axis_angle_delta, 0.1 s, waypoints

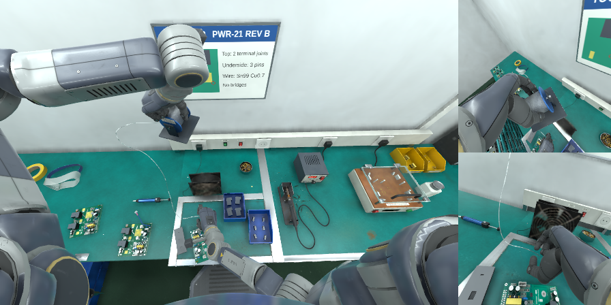R 354 134 59, 27 45 -85, 96 -3 29, 6, tips 18 32 106, 18 62 108, 6 44 74, -10 40 66, -21 39 60. L 485 134 577, 23 -11 -97, -36 -93 3, 41, tips 14 -17 124, 23 -74 126, 6 -74 125, -10 -43 56, -22 -42 51. Base. Head -2 54. Camera 108 -1 915, 58 -2 -81, -4 -100 0

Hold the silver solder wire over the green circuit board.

right position: -0.1 -0.1 0.0; rotation: 0.93 0.05 -0.35 0.3; gripper: 0.0; thumb: 0.0 0.5 0.0; index: 0.1 -0.9 0.0; middle: -0.1 0.0 0.0; ring: 0.0 0.0 0.0; little: 0.0 0.1 -0.1
left position: -0.1 0.0 0.3; rotation: 0.12 -0.04 0.99 0.9; gripper: 2.7; thumb: 0.6 -4.2 -1.5; index: -0.2 2.3 -0.6; middle: -0.1 2.2 -0.9; ring: 0.1 0.1 0.0; little: 0.1 0.1 0.1
base: -0.1 0.0 0.0
head: 0.3 -0.1
